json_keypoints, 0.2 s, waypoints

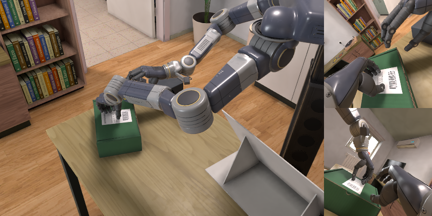R 548 168 145, 53 54 -65, 53 39 75, 49, tips 15 15 124, 21 79 125, 4 80 125, -12 79 122, -28 81 109. L 589 273 101, 0 -6 -100, -81 59 -4, 34, tips 15 -22 124, 21 -71 125, 4 -71 125, -12 -72 122, -27 -74 109. Base. Camera 78 1048 903, 29 -70 -65, -93 -37 -1
{"right": {"points": [485.3, 103.2, 223.1, 530.1, 154.7, 118.5, 566.7, 182.0, 170.6], "thumb": [14.9, 15.0, 124.4], "index": [20.8, 78.9, 125.4], "middle": [4.3, 79.6, 124.9], "ring": [-12.4, 79.4, 121.6], "little": [-27.9, 81.4, 109.3]}, "left": {"points": [588.9, 280.6, 220.4, 567.0, 288.9, 99.7, 610.3, 257.2, 101.6], "thumb": [14.9, -22.5, 124.2], "index": [21.1, -71.2, 125.1], "middle": [4.2, -71.3, 125.1], "ring": [-12.5, -71.7, 122.0], "little": [-27.4, -73.7, 109.3]}, "base": [0.0, 0.0, 0.000]}

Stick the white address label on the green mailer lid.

{"right": {"points": [513.7, 67.7, 246.4, 548.8, 120.4, 138.5, 583.4, 154.3, 189.1], "thumb": [15.0, 14.4, 124.4], "index": [20.8, 79.0, 125.4], "middle": [4.4, 79.8, 124.8], "ring": [-12.3, 79.2, 121.6], "little": [-27.8, 81.7, 109.3]}, "left": {"points": [586.9, 280.3, 208.1, 564.0, 289.0, 87.3, 609.1, 256.0, 89.4], "thumb": [15.0, -21.7, 124.2], "index": [21.1, -71.7, 125.0], "middle": [4.2, -71.7, 125.1], "ring": [-12.4, -72.0, 122.0], "little": [-27.5, -74.2, 109.3]}, "base": [-0.1, -0.1, 0.000]}
